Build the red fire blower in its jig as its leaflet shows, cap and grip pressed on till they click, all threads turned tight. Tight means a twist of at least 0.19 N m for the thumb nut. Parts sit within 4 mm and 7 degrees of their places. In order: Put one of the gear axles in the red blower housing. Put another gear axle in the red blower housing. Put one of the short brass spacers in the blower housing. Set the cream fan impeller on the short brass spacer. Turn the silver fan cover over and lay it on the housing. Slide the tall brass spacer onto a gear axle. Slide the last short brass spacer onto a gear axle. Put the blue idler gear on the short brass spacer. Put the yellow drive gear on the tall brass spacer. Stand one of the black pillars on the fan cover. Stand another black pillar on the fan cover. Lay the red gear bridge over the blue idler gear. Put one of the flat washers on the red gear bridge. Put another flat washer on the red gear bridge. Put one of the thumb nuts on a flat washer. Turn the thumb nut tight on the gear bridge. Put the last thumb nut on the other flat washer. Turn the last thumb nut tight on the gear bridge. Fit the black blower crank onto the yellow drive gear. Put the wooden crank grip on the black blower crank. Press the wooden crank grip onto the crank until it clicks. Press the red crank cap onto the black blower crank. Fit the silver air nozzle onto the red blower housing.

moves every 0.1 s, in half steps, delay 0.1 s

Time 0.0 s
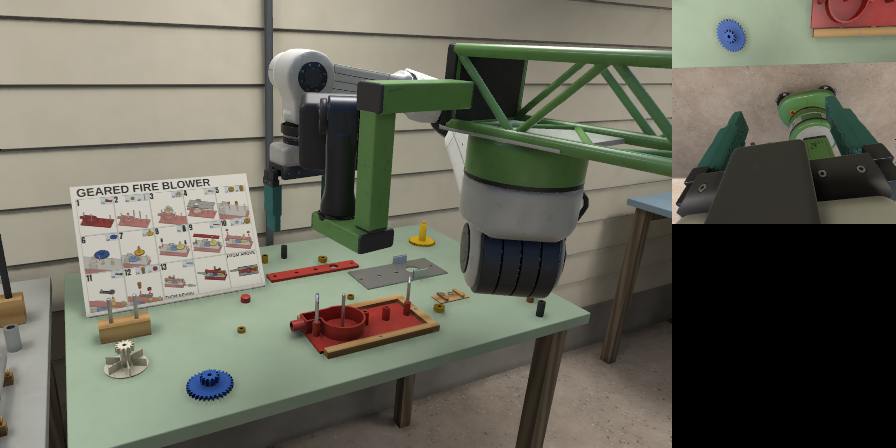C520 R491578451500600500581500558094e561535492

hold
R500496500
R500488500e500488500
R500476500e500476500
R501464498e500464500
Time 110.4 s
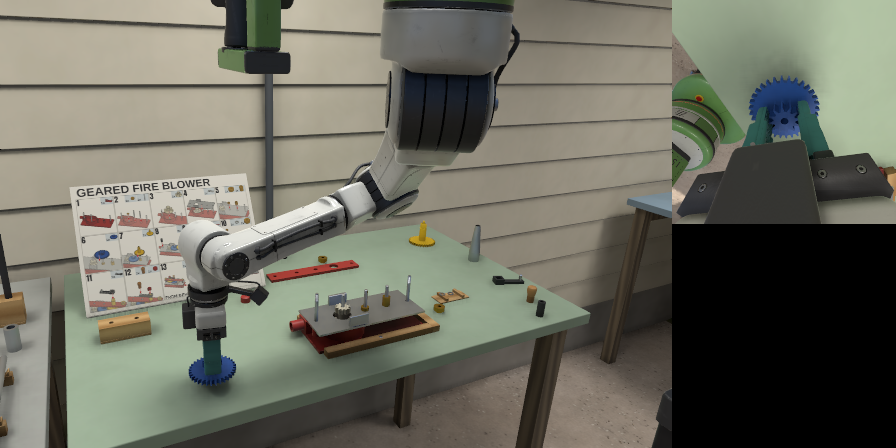C520 R453643452500600500473500596033e531568485

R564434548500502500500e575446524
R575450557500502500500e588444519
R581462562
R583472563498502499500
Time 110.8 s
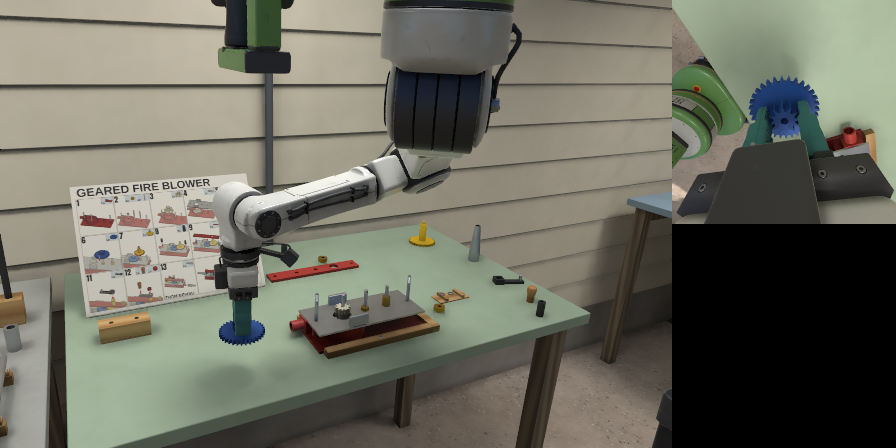C520 R468631463499600500474500597033e548557489

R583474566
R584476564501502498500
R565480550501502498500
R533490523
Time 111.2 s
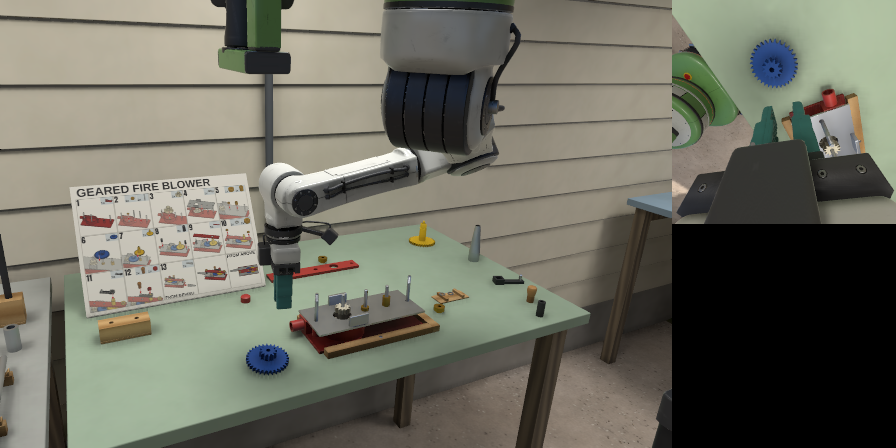C520 R484626476500600500476500597021e567548487

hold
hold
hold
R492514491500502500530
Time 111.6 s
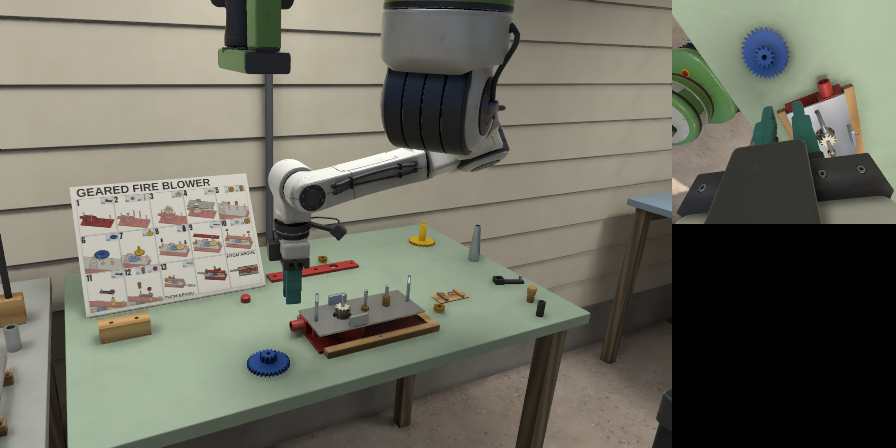C520 R485626477500600500476500597021e568547487

R482530481500506500500
R470546470500510500500
R462556464500512500500
R461564463500512500500
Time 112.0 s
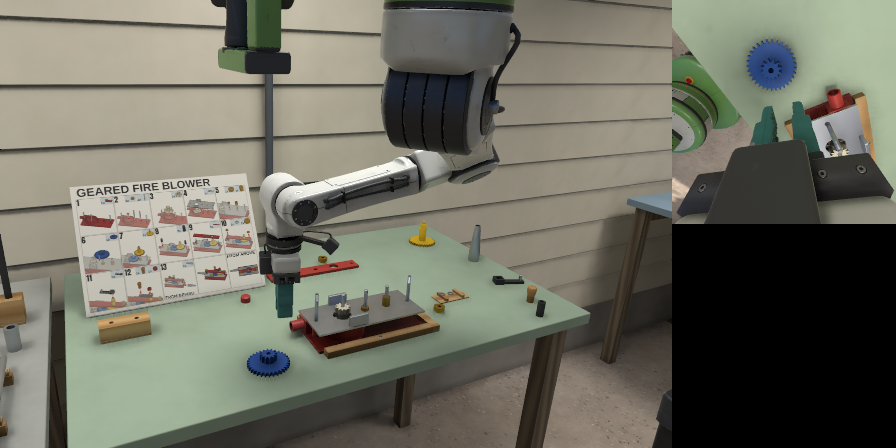C520 R479635471500600500482500598027e562556486

R464564465500512500500
R474554475500510500500
R484540485502508501500
R493522492
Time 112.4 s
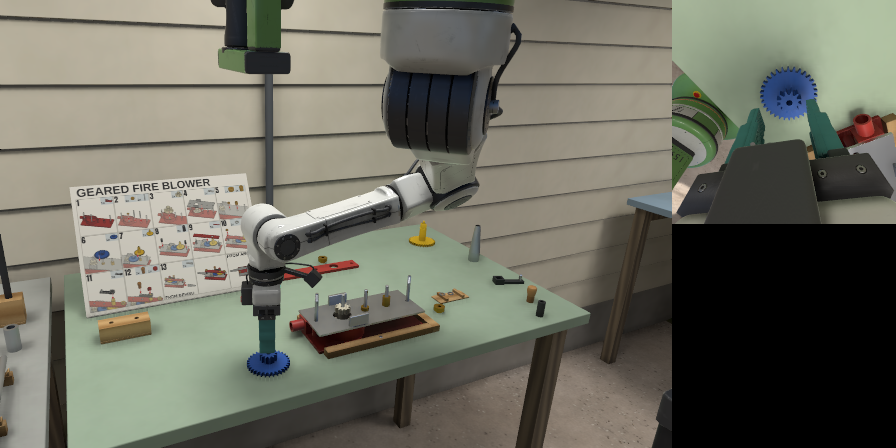C520 R474646466500600500489500599051e555567483

hold
hold
hold
R502506507500490500500
R506516512498480499500
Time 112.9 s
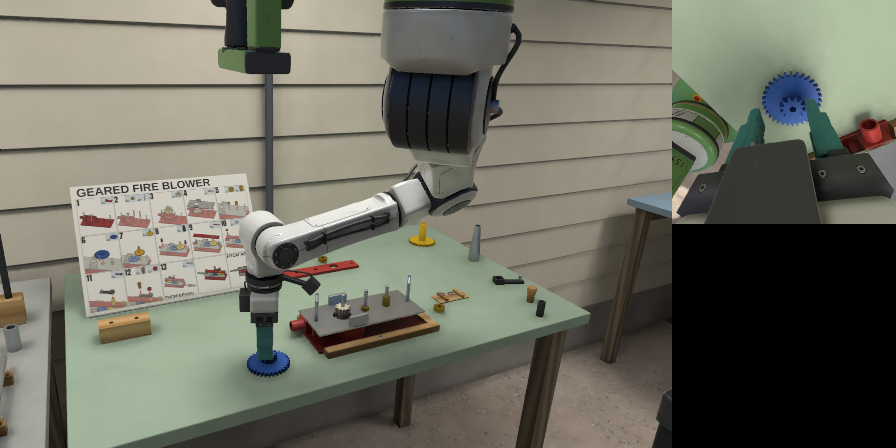C520 R473647465500600500489500599051e555567483

R508520513498476499500
R507520510499478502500
R504518505499486502500
R500518503500494500500
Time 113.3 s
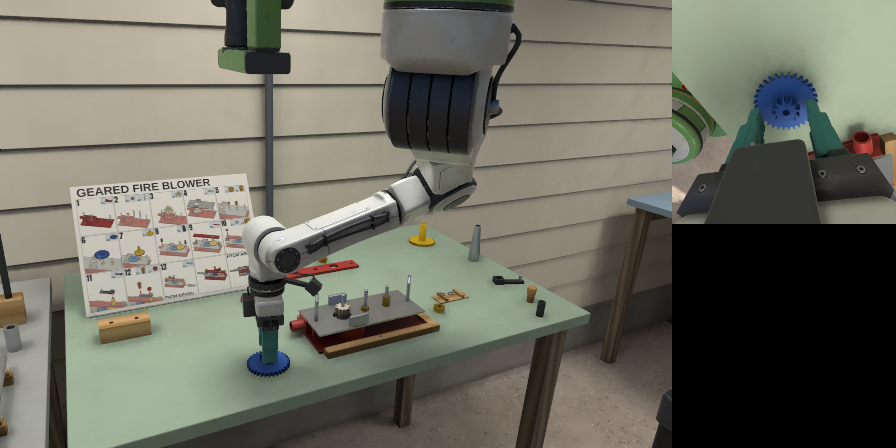C520 R475652468500600499473500596051e554566484

R500516500
R500512500
R500506500
hold
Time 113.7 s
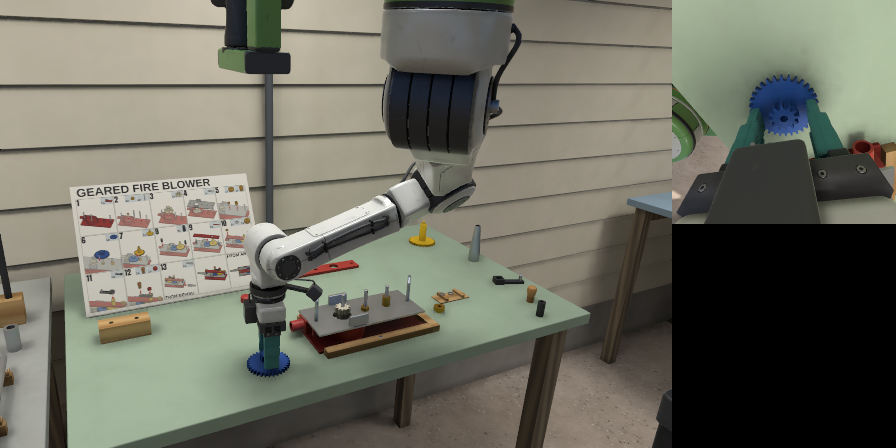C520 R475655468500600500472500596051e554567483

hold
R500500500500500500470
hold
hold
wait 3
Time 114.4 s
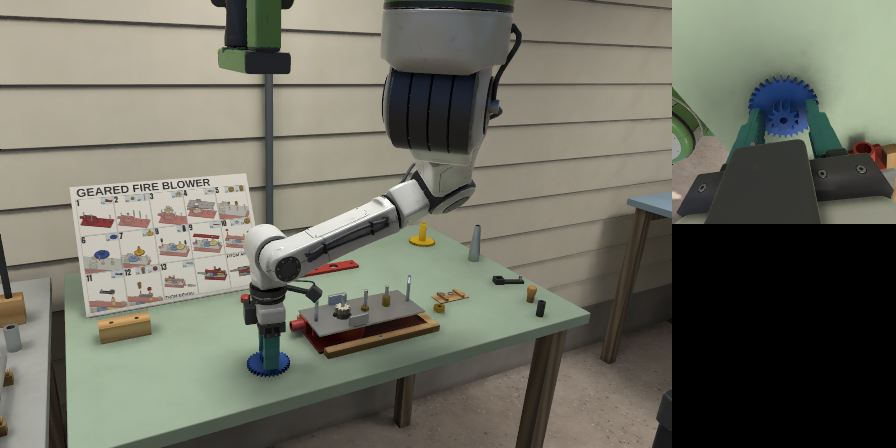C520 R475655468500600500472500596041e554567483

hold
hold
hold
hold
R501482498
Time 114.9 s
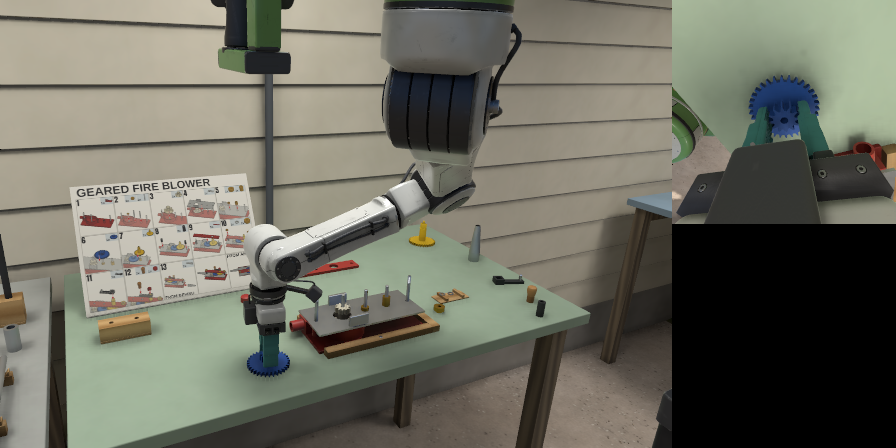C520 R475655468500600500472500596033e554567483

R500462500e504478511
R502432501500502500500e507462518
R506410505e514450521
R518400513500502500500e527442518
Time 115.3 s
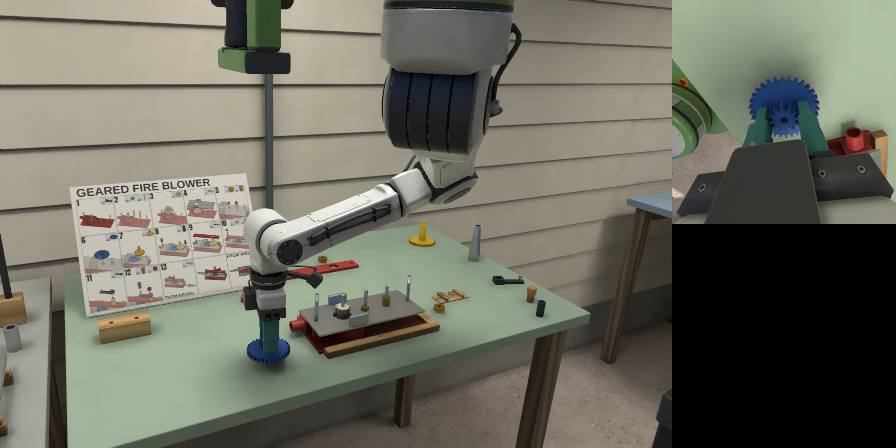C520 R475642469500600500473500596033e556560486

R530406523500502500500e540436513
R548422536500504500500
R562442550
R574464559498502499500
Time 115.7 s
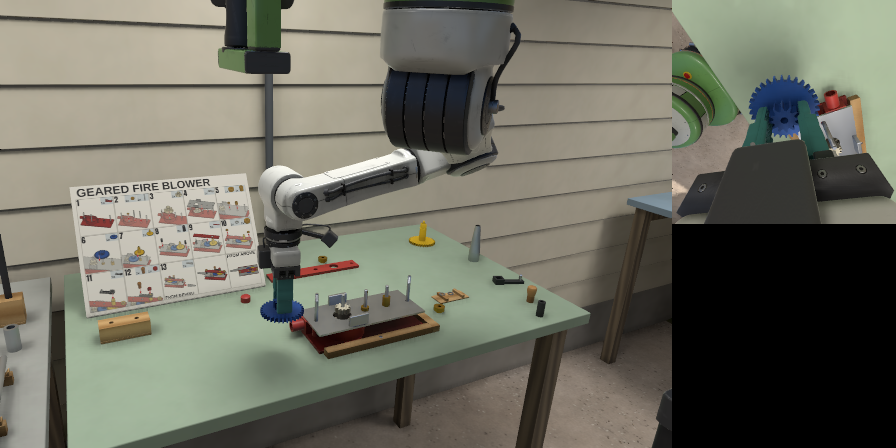C520 R486625478500600500475500597033e567547487

R578480562498502499500
R582490565500504500500
R584494564
R583496563500502500500e560464468
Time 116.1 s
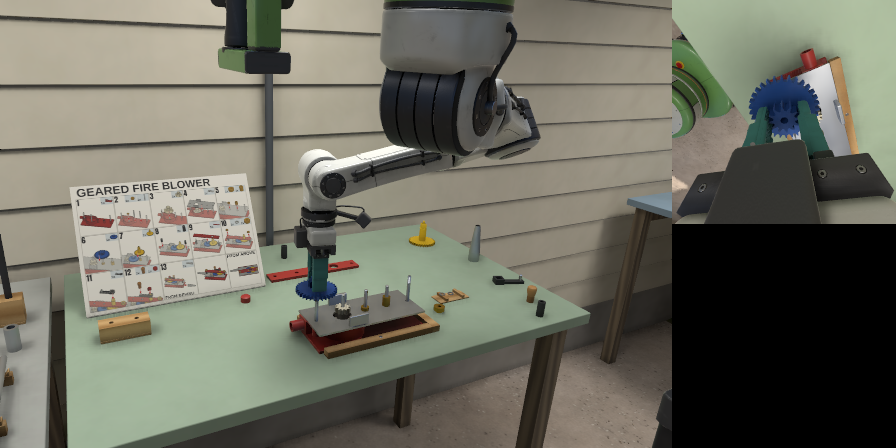C520 R501623489500600499476501597033e583539481

R582496565501504498500e549462472
R582498565
R578500562500502500500
R562508547500502500500
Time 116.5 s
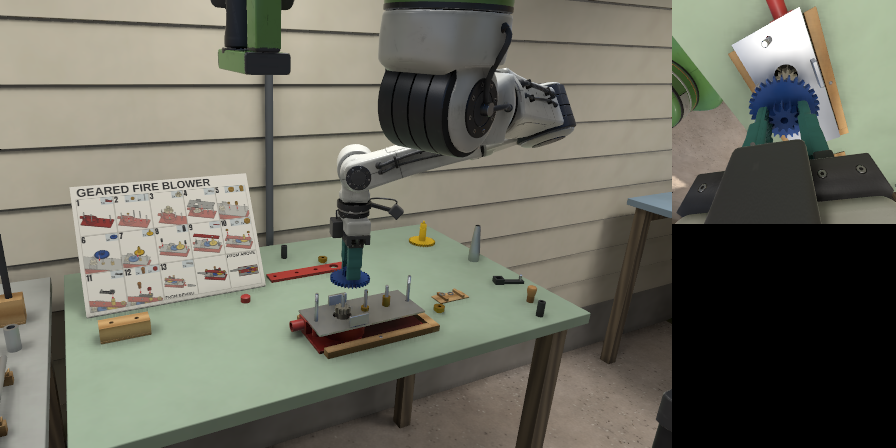C520 R520623504500600499479501598033e593532474

R540516530
R519514515
hold
hold
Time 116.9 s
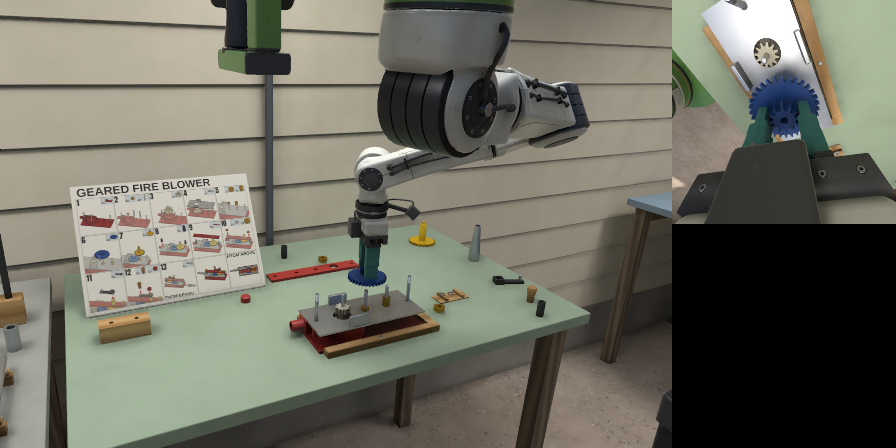C520 R524625507500600499479501598033e595533473

hold
hold
hold
R498500499
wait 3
R500512500
R500524500
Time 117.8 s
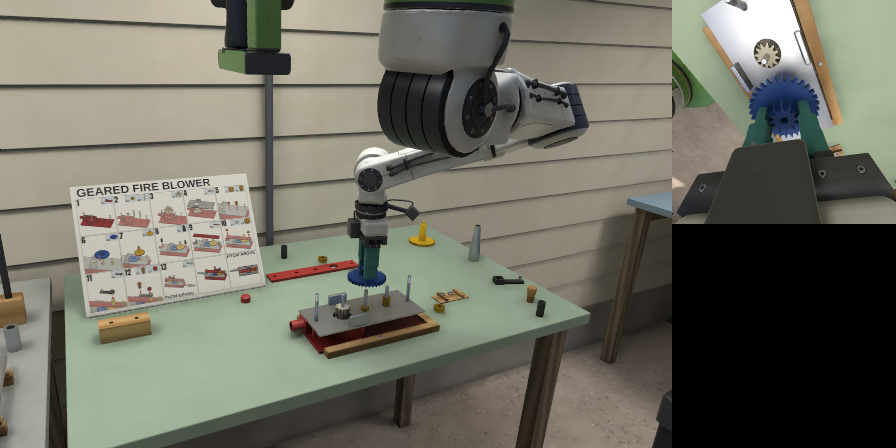C520 R523625507500600500479500598033e595534473

R501526498
R501520498
R500514500
R500510500
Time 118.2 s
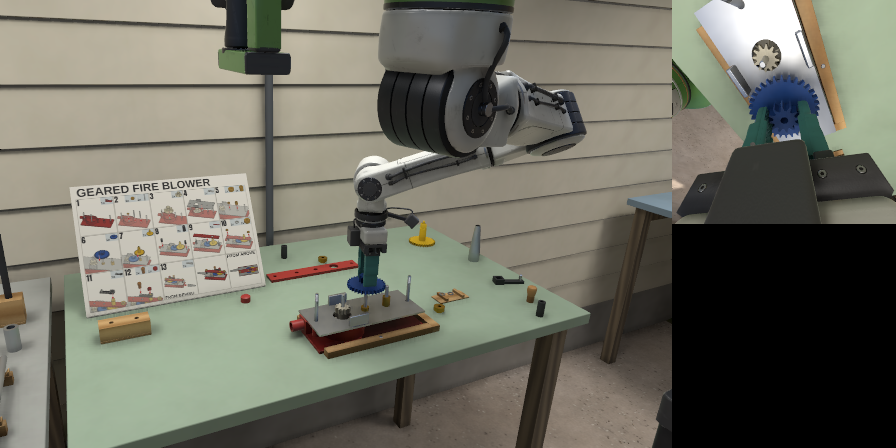C520 R524631507500600499479501598033e594537473

R500506500
R500510500
R500526500
R501542498
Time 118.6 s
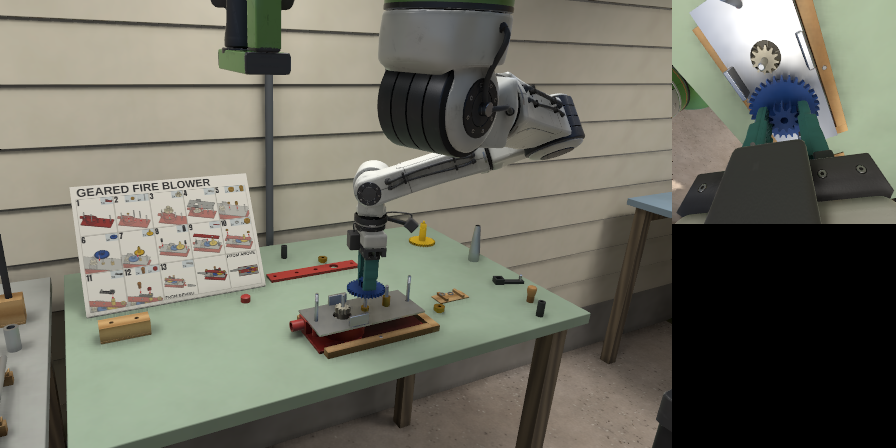C520 R523634507500600499479501598033e593539473

R501536498e490518503
R500518500e496504502
R500506500e497506500
R498506499e498508499
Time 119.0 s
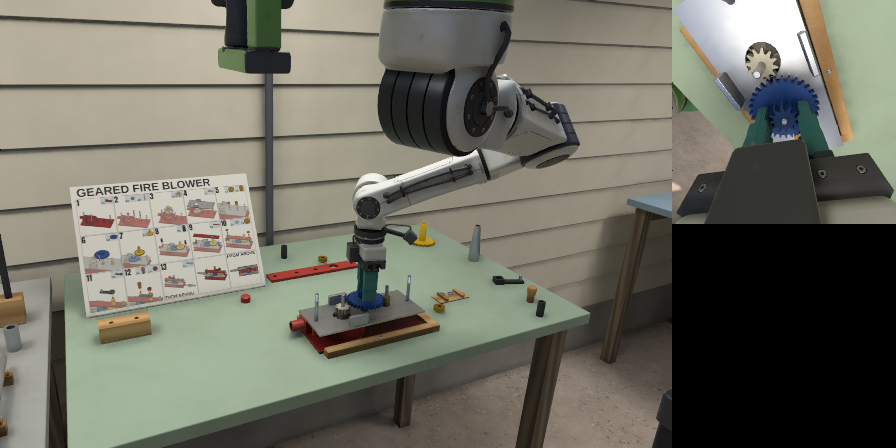C520 R524639507500600500479501598033e592542473

R500508500e497506500
R500512500
R500510500
R500506500
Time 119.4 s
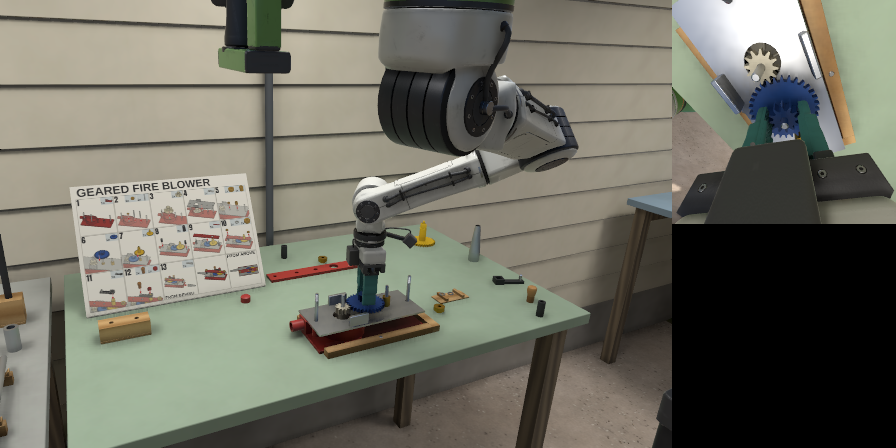C520 R523642507500600499479501598033e592544473

hold
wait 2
R500500500500500500510
R500500500500500500507
hold
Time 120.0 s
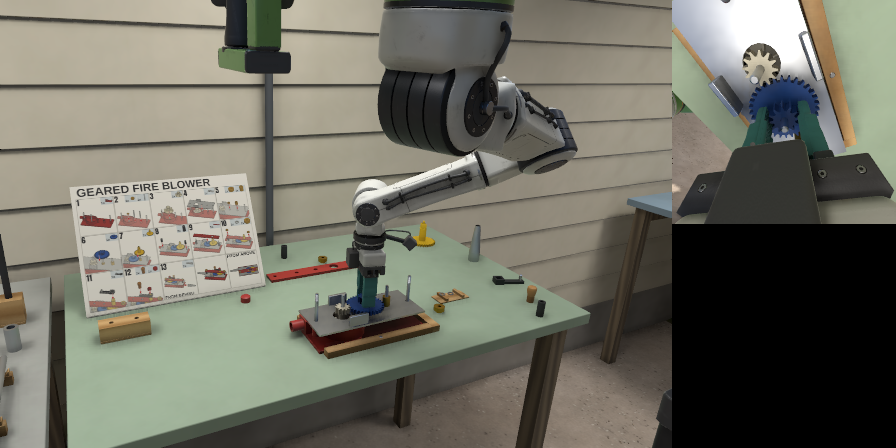C520 R524642507500600499479501598033e592544473

hold
hold
hold
hold
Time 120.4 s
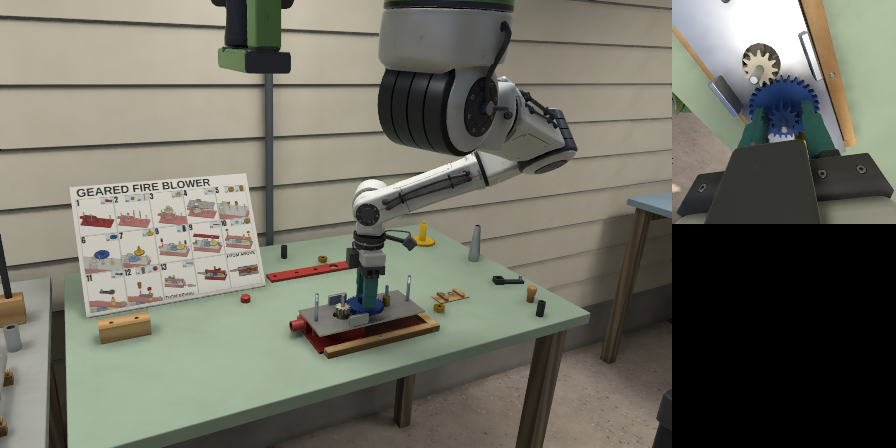C520 R524642507500600499479501598040e592544473

hold
R500486500
R500470500500500500492
R502452507
R507446518
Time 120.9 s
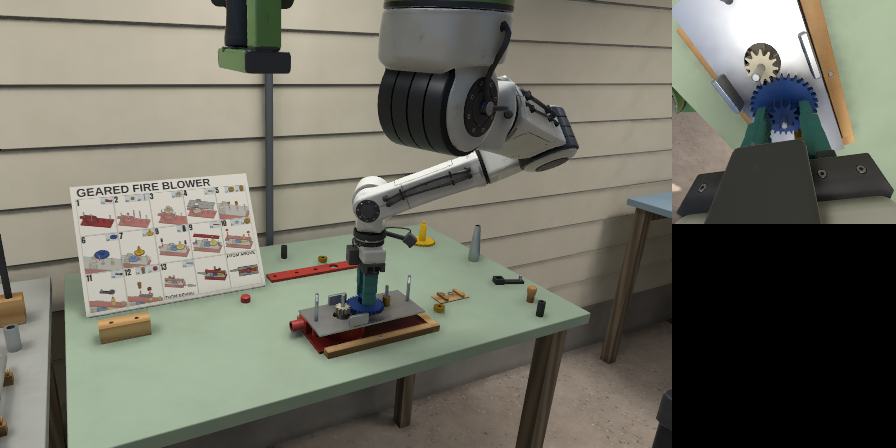C520 R523638507500600500479500598034e593541473

R516456545
R528472579
R532484603
R533494605
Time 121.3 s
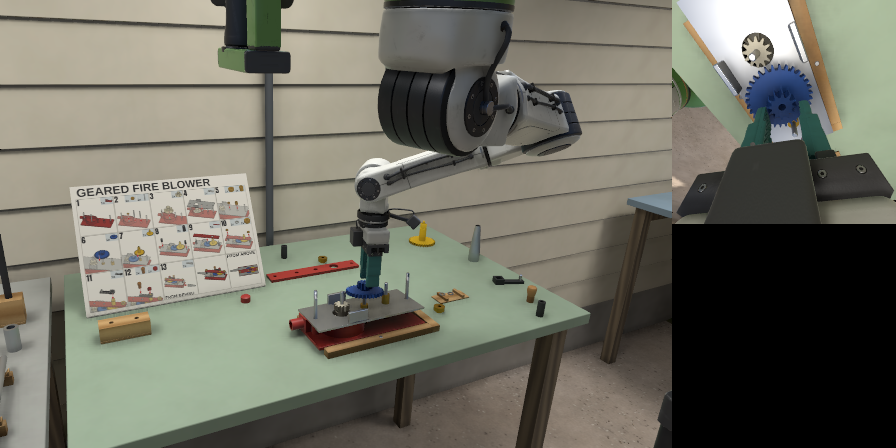C520 R528630517500600498479502598032e592535475

R525500572e478496519
R514498538
hold
hold
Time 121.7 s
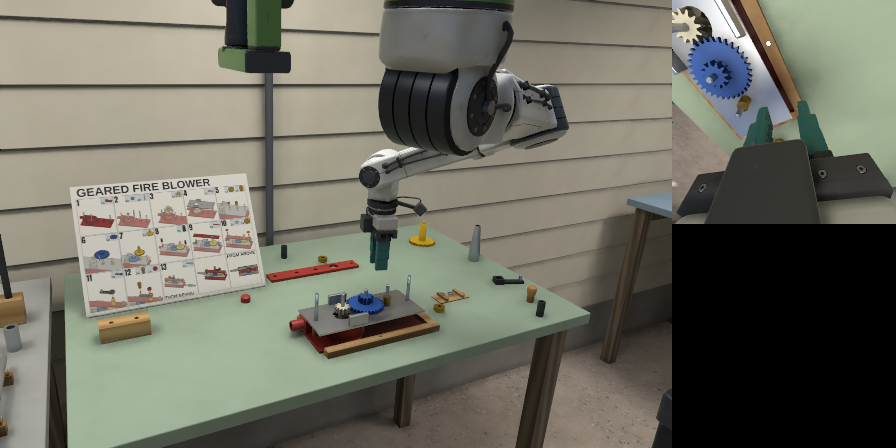C520 R532630530500600499479501598032e589534478

R500500500500500500500
B502498500
B506493500
B511486499
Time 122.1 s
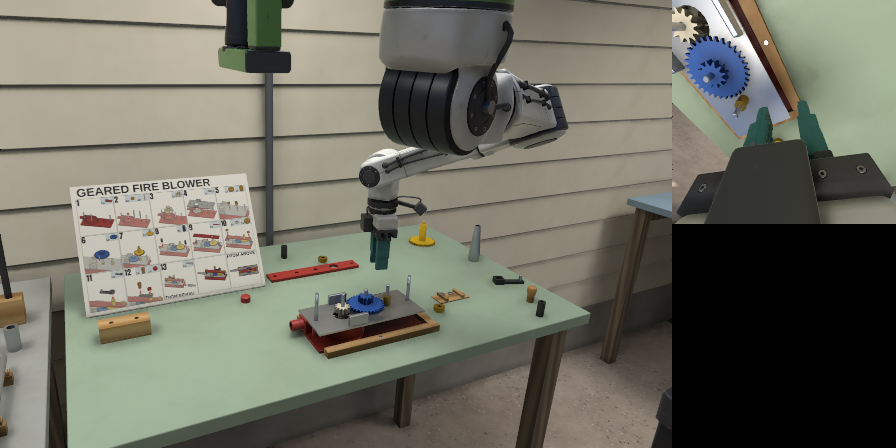C520 R532630532500600499479501598032e589535479

B516480499
B520475499
B524470499
B528465498
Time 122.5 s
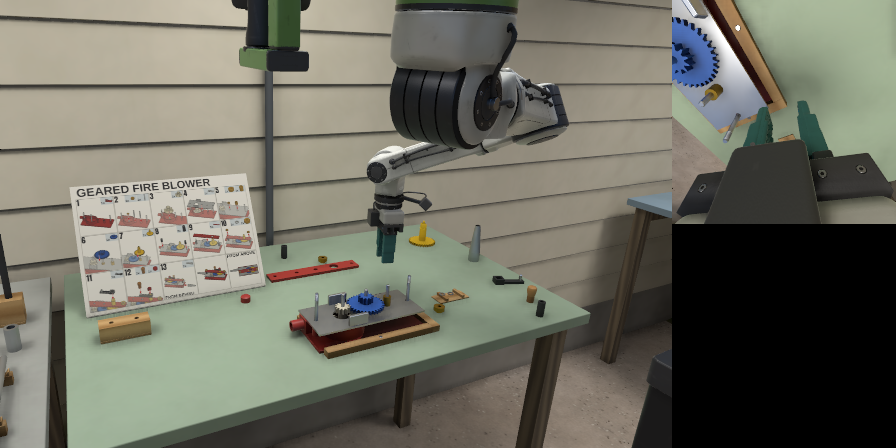C520 R538630544500600499479501598032e595535492

B532461498
B534457498
B536454498
B538453497
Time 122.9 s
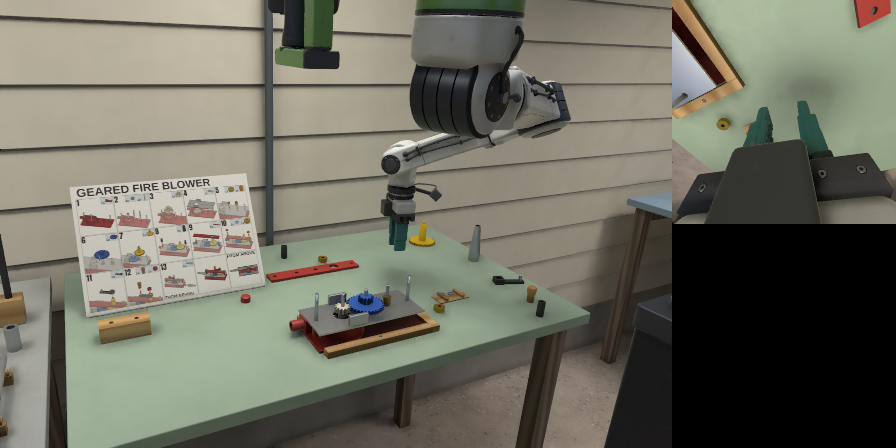C520 R550630569500600499480501598032e605535513

B539452497
B539451497
B539451498
B538453498
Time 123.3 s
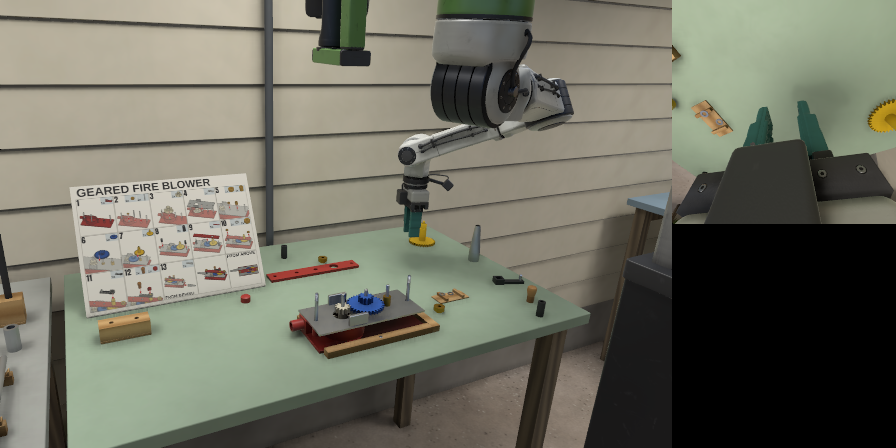C520 R561630592500600499481501598032e617535538

B536455498
B534457498
B532461498
B528465498
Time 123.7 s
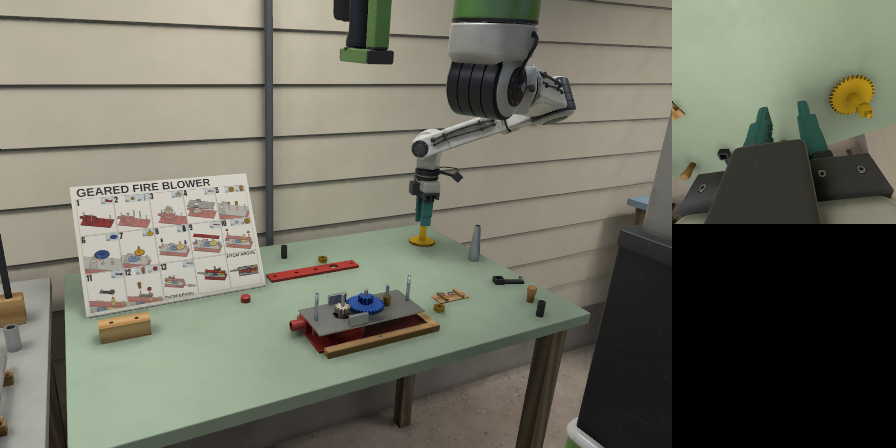C520 R572630614500600499481501598032e628535560

B524470498
B520475499
B515481499
B510487499
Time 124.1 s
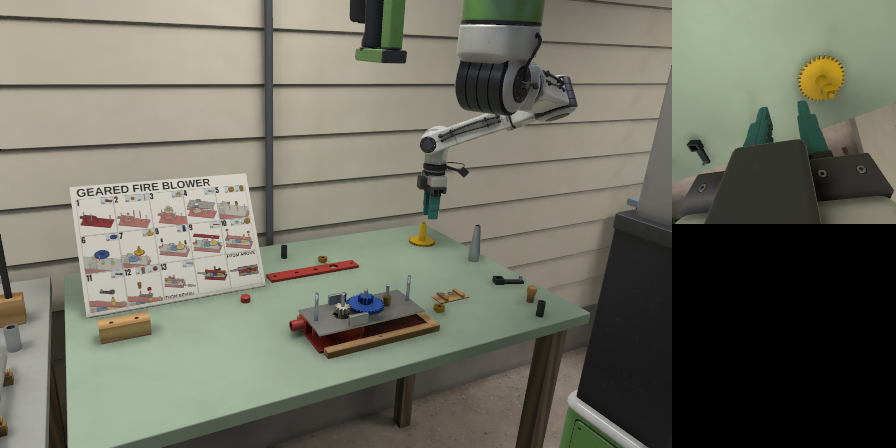C520 R579630628500600499482501598032e634535573

B506493499
hold
hold
hold
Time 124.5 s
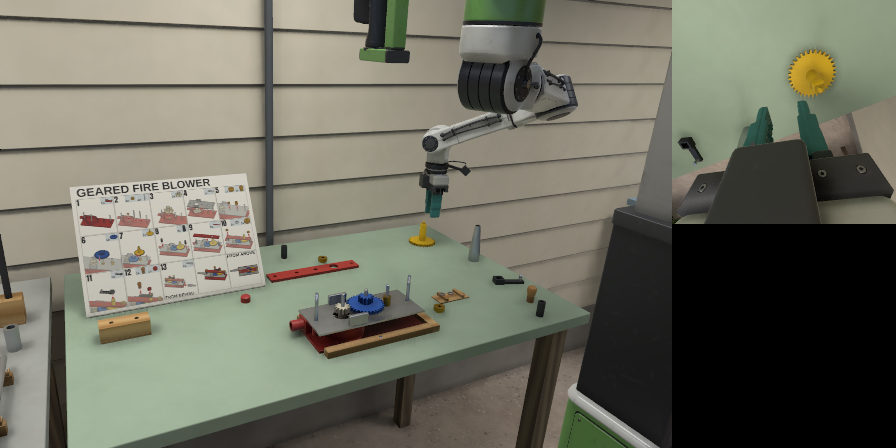C520 R580630629500600499482501598032e636535575

hold
R496502515500492500500
R493504530500484500500
R486510545500474500500
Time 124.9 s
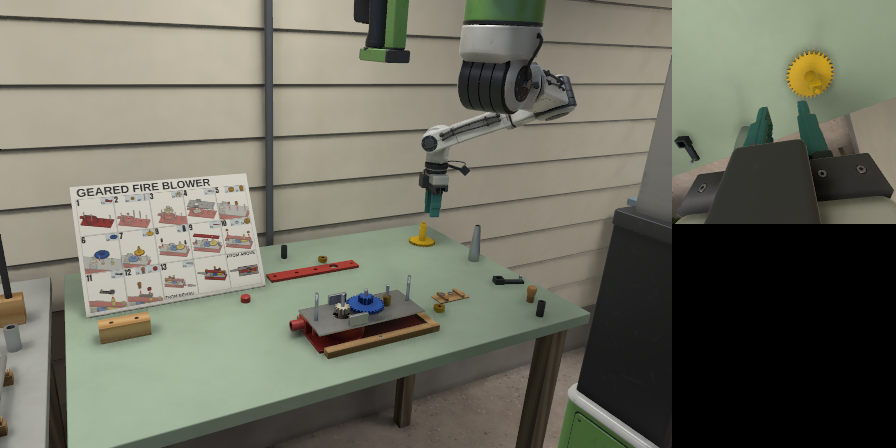C520 R579631632500600499476501597032e633535577

R486514552502470501500
R487520543502474501500
R492520527503480500500
R497514510
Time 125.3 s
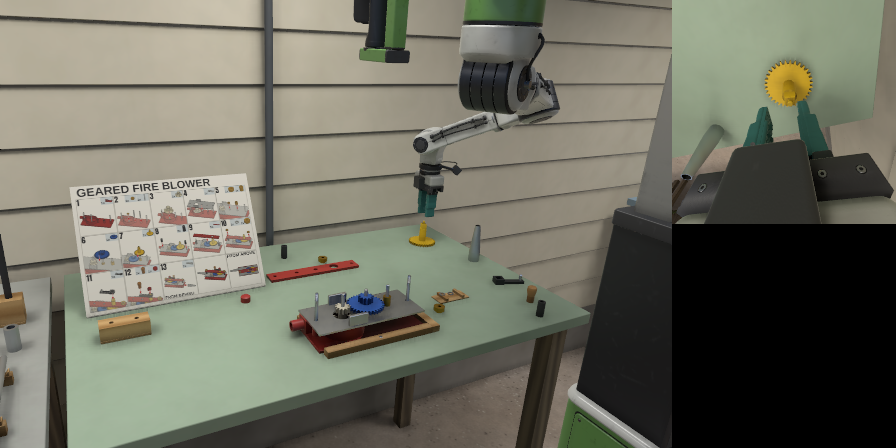C520 R577635641500600500458500591032e626538581

hold
R502500501500500500500
R500498500
hold
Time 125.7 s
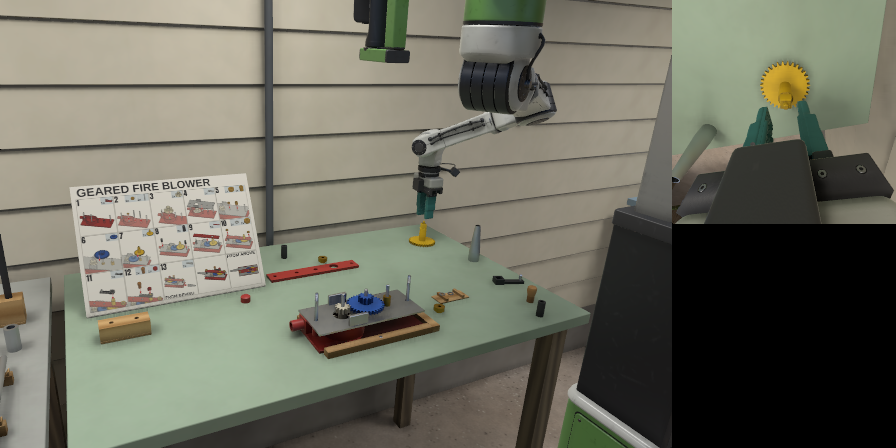C520 R577635641500600500457500590032e626539581

R500504500500504500500
R502516501500510500500
R502524501500516500500
R500526503500518500500e490514503
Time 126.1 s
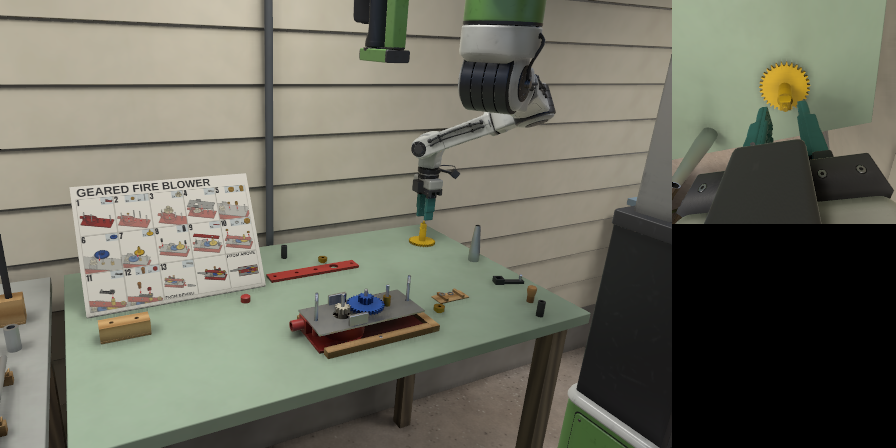C520 R577638642500600500463500593032e625541581

R500526503500514500500
R502524501
R501522498
R500516500
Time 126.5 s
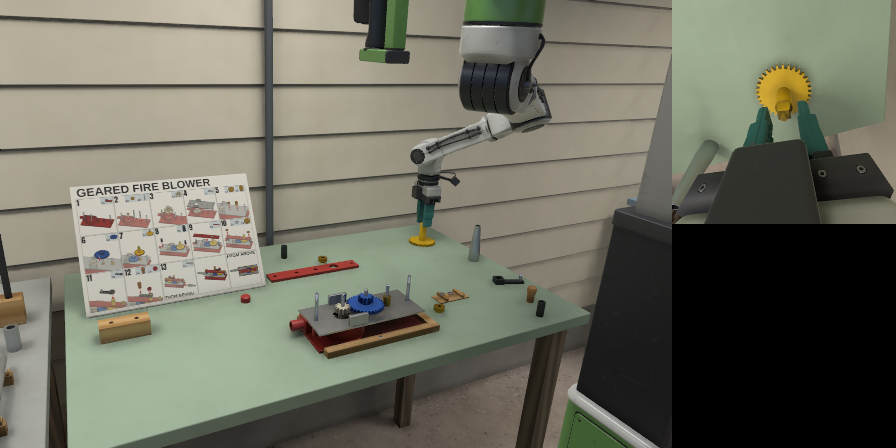C520 R577644642500600500469500595032e623544582

R500510500
R500504500
hold
hold
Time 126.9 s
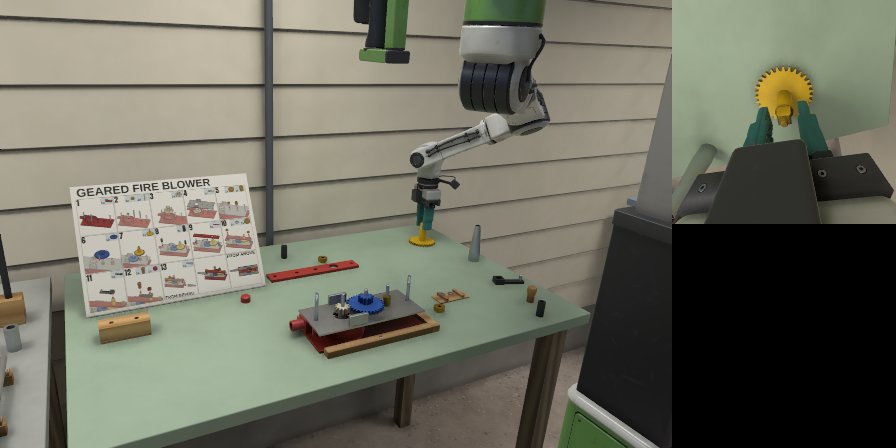C520 R577645642500600500469500595032e623545582

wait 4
R502498501
hold
hold
hold
R500500500500502500474
hold
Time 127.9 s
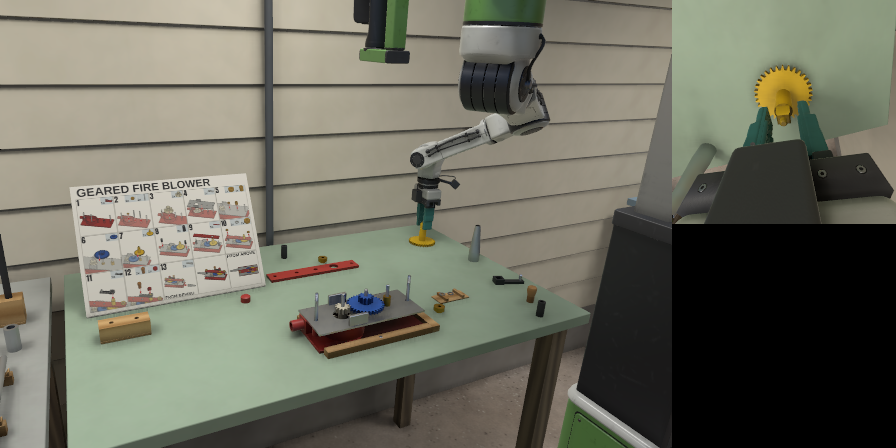C520 R577645642500600500470500595032e623545582

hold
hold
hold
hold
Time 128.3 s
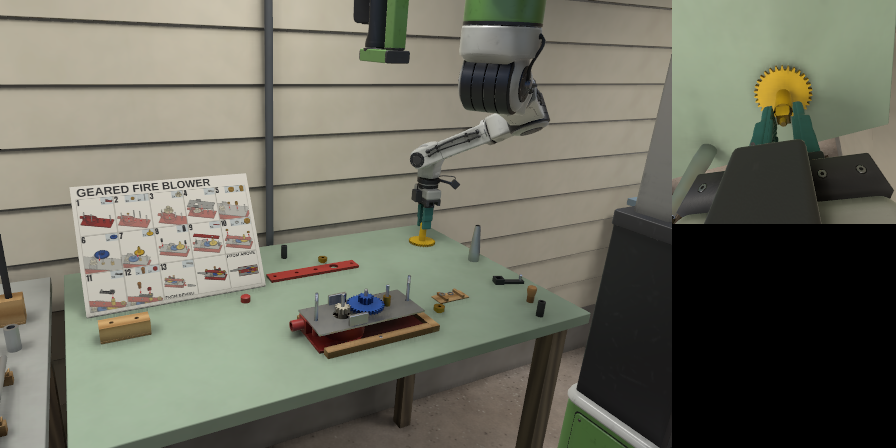C520 R577645642500600500470500595015e623545582

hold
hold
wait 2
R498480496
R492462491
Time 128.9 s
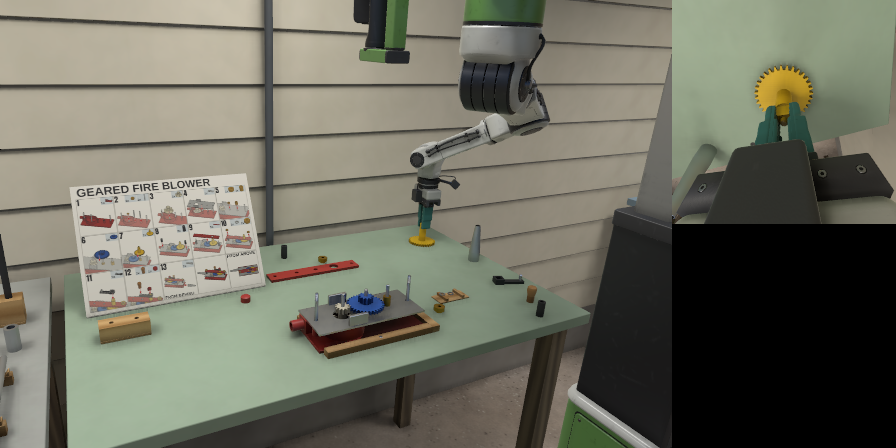C520 R577644642500600500470500595014e623545582

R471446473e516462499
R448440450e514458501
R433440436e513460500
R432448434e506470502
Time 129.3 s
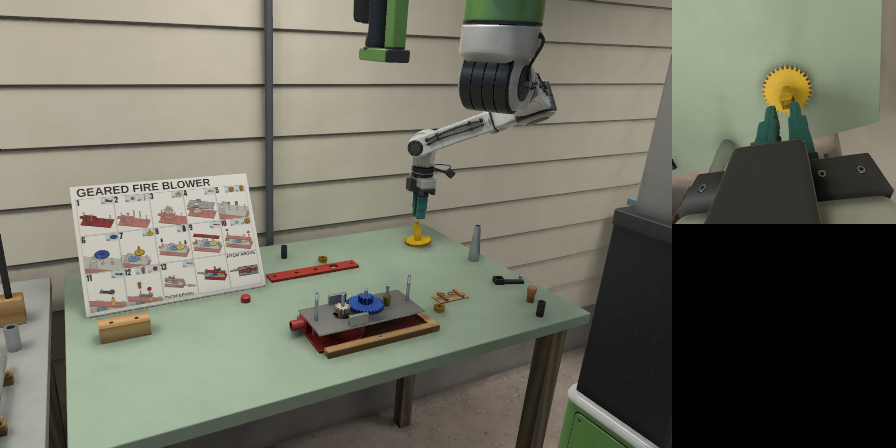C520 R568632633500600500470500595008e626537581

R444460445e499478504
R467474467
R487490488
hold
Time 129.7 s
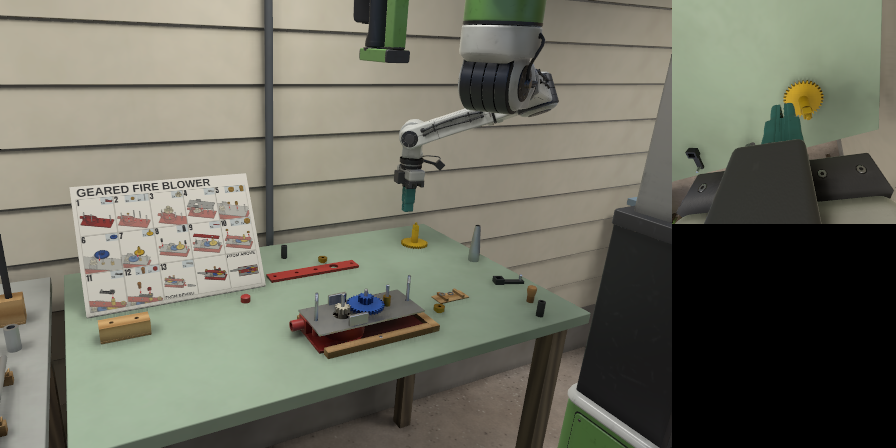C520 R560626625500600500470500595003e626534582

hold
R512506514500498500530
R525514529500496500500
R540524546500496500500
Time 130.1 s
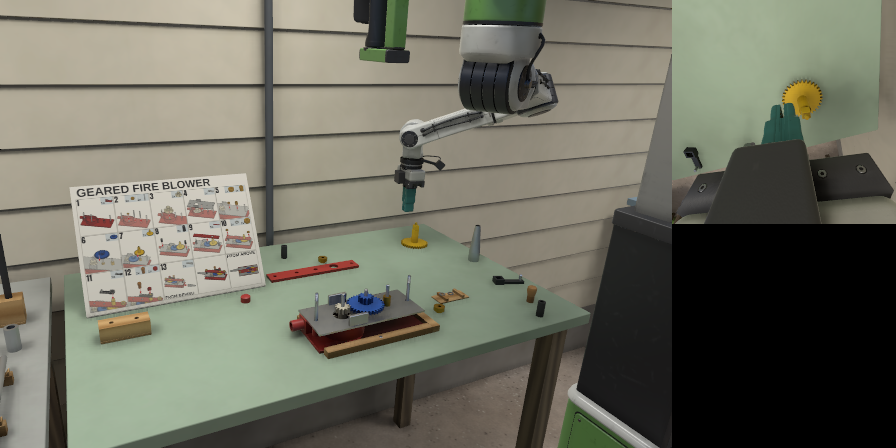C520 R562628628500600500469500595003e626534582

R546532552500494500500
R538534542500494500500
R523532525
R510520510
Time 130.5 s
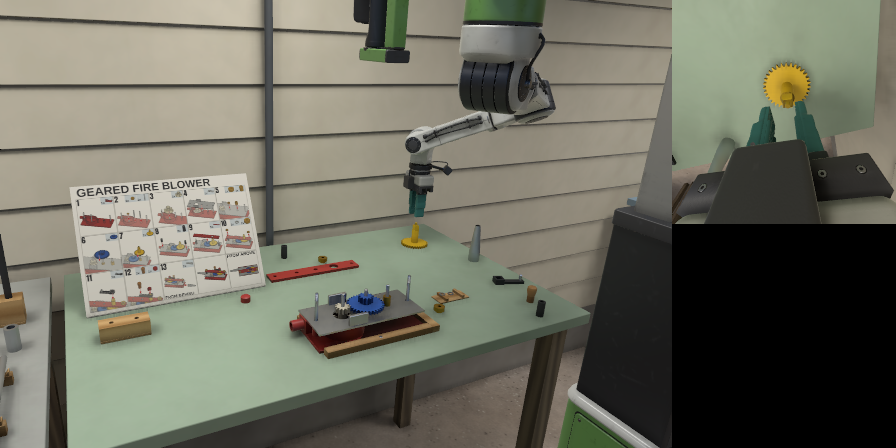C520 R570634637500600499466501594033e625539582

R502506504503498500500
hold
R500498500500500500500
hold
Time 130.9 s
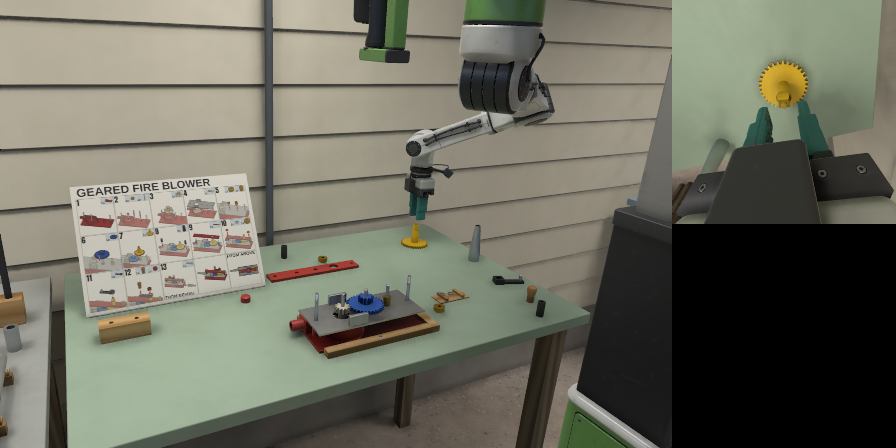C520 R570635637500600500465500594033e625539582

hold
R500516500500504500500e492506504
R500532500500510500500e492514501
R501540498
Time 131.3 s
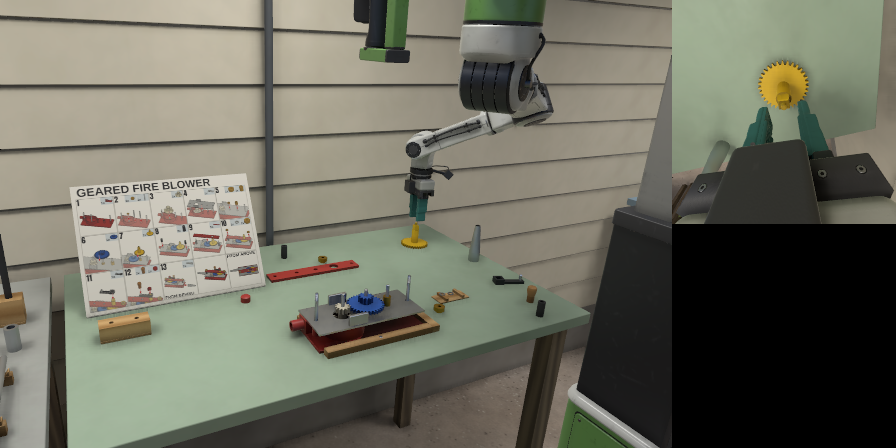C520 R570639637500600500468500595033e624541582

R501538498
R500526500
R500516500
R500506500
